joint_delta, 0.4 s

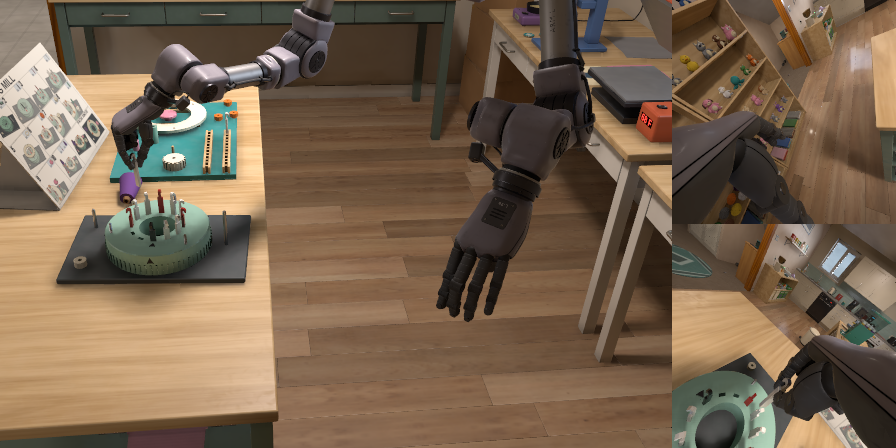R joints 10 10 89 -9 -63 34, 544 -387 210, 7 0 -100, 86 -50 6, 0, tips 15 40 124, 21 54 125, 5 45 62, -12 43 56, -28 40 51. L joints 24 25 91 24 -78 0, 593 425 327, 0 0 -100, -100 0 0, 96, tips 15 12 123, 26 -105 124, 5 -106 125, -16 -106 122, -40 -102 103. Torso joints 787. Base. Camera 1349 760 947, -67 -51 -55, -62 78 3

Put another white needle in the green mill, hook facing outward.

R600425265303567705501t503509497i499490496m500500500r500500500l500499500 L500500499502500500500 B500500500
